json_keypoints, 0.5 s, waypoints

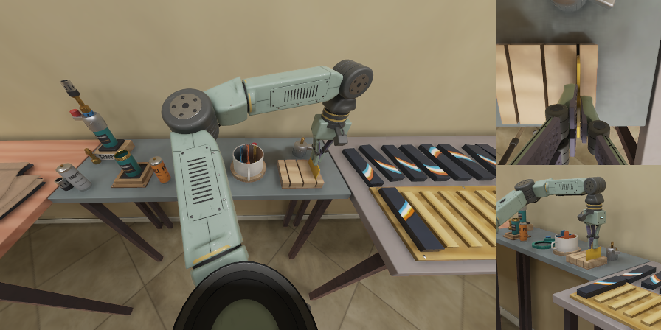R 637 -249 92, 1 0 -100, -2 -100 0, 2. Camera 237 -3 467, 71 -2 -71, -3 -100 0
{"arm": {"points": [636.6, -248.7, 211.8, 637.6, -238.0, 91.8, 637.1, -259.9, 91.8]}}

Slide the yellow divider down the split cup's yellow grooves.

{"arm": {"points": [638.2, -241.0, 308.2, 639.1, -231.2, 188.2, 638.7, -251.3, 188.2]}}
